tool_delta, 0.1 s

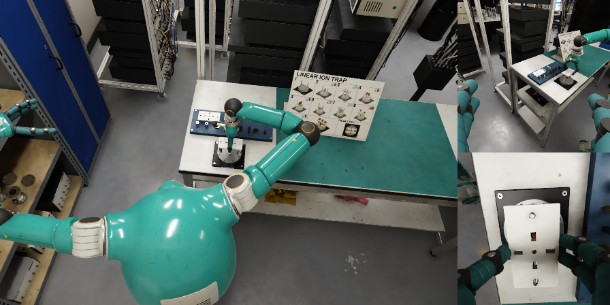R 69 1162 834, 1 100 0, 8 0 100, 53, tips 0 -35 146, 12 35 147, -12 35 147. L -562 822 667, 71 34 61, 66 -2 -75, 126, tips 0 75 145, 12 -74 147, -12 -74 147. Base. Camera 1272, 4 83 56, 100 -5 0

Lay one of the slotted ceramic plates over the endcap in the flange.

R500500503500500500485t500516497i500487498m500487498 L500500500 B500500500
